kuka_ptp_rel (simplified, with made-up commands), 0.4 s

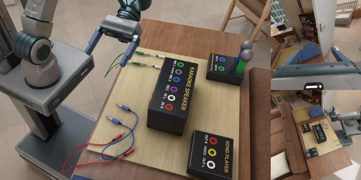R joints 92 -36 90 109 -35 72 -74, 448 -40 371, 1 -94 -35, -99 3 -10, 110. Torso joints 499. Base. Camera 769 -446 845, -31 55 -77, 87 49 0

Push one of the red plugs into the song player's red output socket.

PTP_REL {A1 -8.16, A2 6.39, A3 -12.92, A4 0.43, A5 11.01, A6 -0.74, A7 12.37}
GRIP(70.0)
